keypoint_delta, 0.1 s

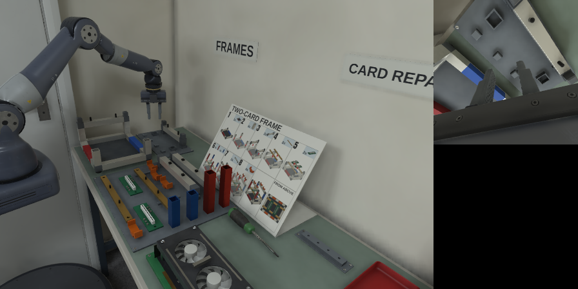R -271 423 1232, 0 100 0, 98 0 18, 37. Base. Camera 547, 2 41 91, 100 -5 0

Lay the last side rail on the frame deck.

R532514506502500491497500508
